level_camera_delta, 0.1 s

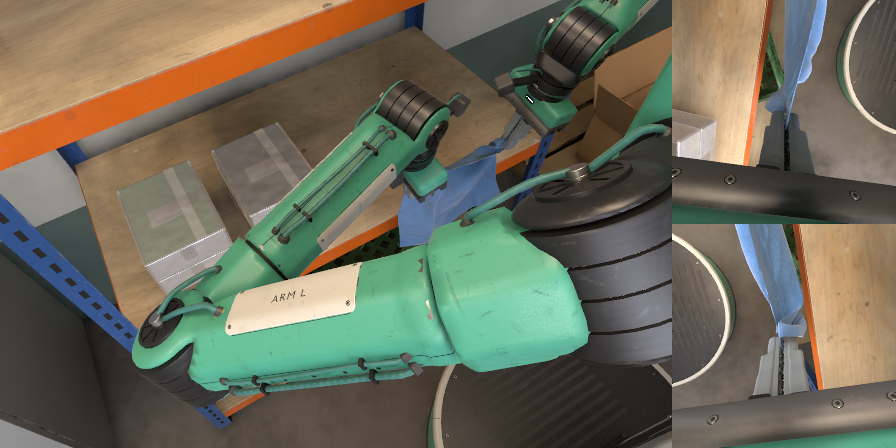R 258 620 608, -23 97 8, -47 -18 86, 2. L 79 616 505, 7 97 24, 50 17 -85, 2. Camera 1412, -6 81 58, 100 7 0

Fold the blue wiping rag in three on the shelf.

R501486500500500500498 L501487500500500500498
